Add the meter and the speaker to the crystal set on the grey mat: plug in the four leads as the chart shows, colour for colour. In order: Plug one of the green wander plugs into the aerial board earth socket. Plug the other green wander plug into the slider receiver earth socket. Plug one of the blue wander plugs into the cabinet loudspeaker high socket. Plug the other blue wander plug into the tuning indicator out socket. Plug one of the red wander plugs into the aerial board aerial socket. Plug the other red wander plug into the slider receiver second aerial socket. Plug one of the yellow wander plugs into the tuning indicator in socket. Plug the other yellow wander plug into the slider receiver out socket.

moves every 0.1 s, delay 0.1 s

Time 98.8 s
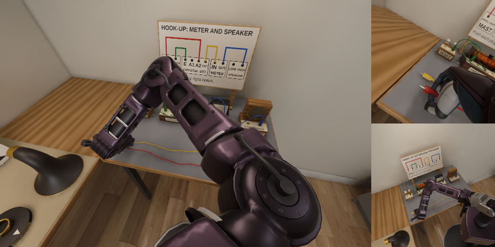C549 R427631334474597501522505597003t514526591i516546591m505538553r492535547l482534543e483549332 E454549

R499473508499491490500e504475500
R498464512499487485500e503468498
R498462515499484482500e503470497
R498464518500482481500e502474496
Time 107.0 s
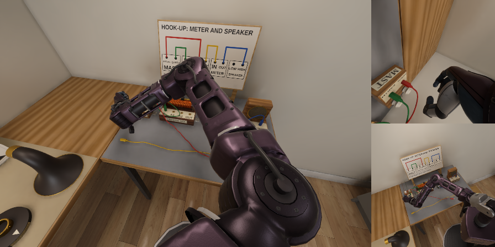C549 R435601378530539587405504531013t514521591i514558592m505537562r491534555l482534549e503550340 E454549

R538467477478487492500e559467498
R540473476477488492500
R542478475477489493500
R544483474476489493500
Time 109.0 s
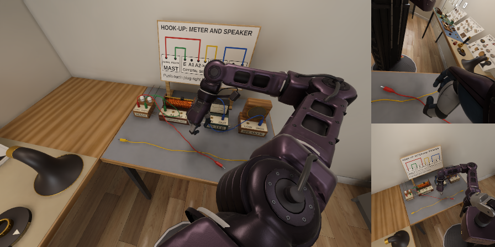C549 R510602332520598500425516436013t514521591i514558592m505537562r491534555l482534549e575553317 E454549

R523551485490488498500e496497505
R515540490493491498500
R508526494496494499500
R503512497
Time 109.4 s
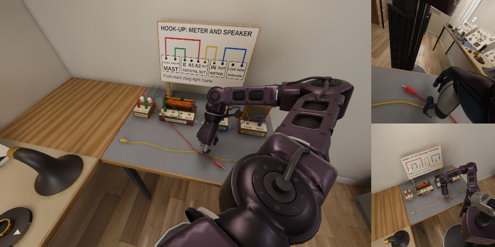C549 R520622325523597489437506423013t514521591i514558592m505537562r491534555l482534549e574554318 E454549

hold
R500500499
hold
hold
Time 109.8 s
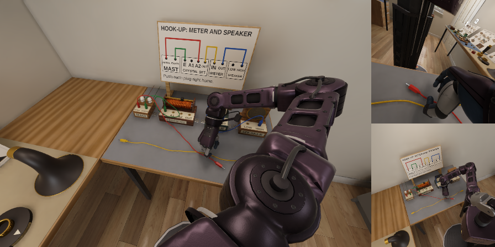C549 R521625325524596488439505421013t514521591i514558592m505537562r491534555l482534549e573554319 E454549

hold
hold
R498499500
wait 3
R505506493
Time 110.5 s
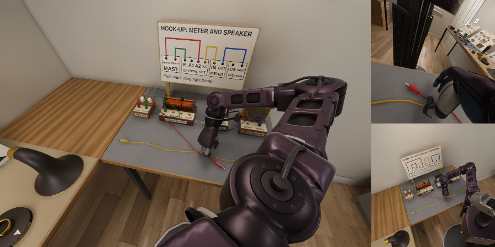C549 R521625325524596488439505421013t514521591i514558592m505537562r491534555l482534549e573554319 E454549

R510513486500501500500
R514518482
R514519483500501500500
R510520487
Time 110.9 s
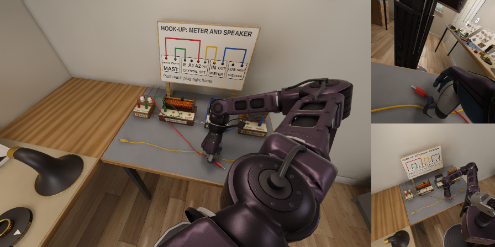C549 R526632319523596488438505422013t514521591i514558592m505537562r491534555l482534549e575554316 E454549

R504520493
R501517498
R500513499
R499508499
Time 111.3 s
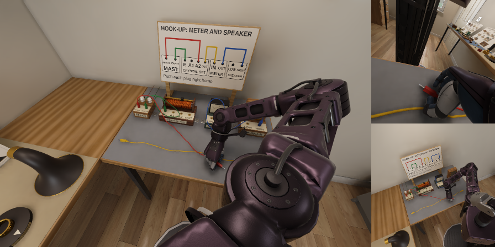C549 R528638318524596488438505422013t514521591i514558592m505537562r491534555l482534549e574554317 E454549

R499505499
hold
hold
Rt500505500i500496501l501499501
hold
